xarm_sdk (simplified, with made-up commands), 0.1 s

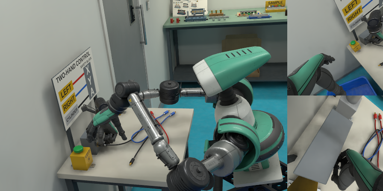R 677 33 30, 13 57 -81, -12 -81 -58, 0, tips 16 36 104, 18 58 108, 6 45 62, -10 43 56, -22 41 51. L 510 299 278, 0 0 -100, -100 0 0, 96, tips 15 12 123, 21 -106 124, 4 -106 125, -13 -107 122, -28 -104 102. Base. Camera 88 1185 892, 26 -86 -43, -96 -24 -12
right.set_servo_cartesian([677.0, 32.7, 30.0, -144.5, -1.9, -9.8])
right.set_gripper_position(4)
right.move_thumb(15.7, 36.3, 104.3)
right.move_index(18.3, 58.2, 107.6)
right.move_middle(6.2, 45.2, 62.4)
right.move_ring(-9.9, 43.0, 55.9)
right.move_little(-21.8, 41.4, 51.0)
left.set_servo_cartesian([509.6, 298.6, 278.3, 179.9, 0.0, -89.9])
left.set_gripper_position(850)
left.move_thumb(15.1, 12.0, 123.1)
left.move_index(21.1, -105.7, 124.2)
left.move_middle(4.0, -106.2, 125.3)
left.move_ring(-12.5, -106.9, 121.5)
left.move_little(-28.1, -104.4, 102.2)
base.move(0.0, 0.0, 0.0)

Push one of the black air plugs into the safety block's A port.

right.set_servo_cartesian([681.7, 32.3, 30.5, -144.5, -1.8, -10.0])
right.set_gripper_position(0)
right.move_thumb(21.5, 59.5, 89.4)
right.move_index(24.7, 33.8, 88.9)
right.move_middle(6.2, 44.4, 63.0)
right.move_ring(-10.2, 42.4, 56.1)
right.move_little(-21.2, 41.0, 51.3)
left.set_servo_cartesian([509.3, 298.2, 278.7, 180.0, 0.0, -90.0])
base.move(-0.4, -0.1, 0.0)
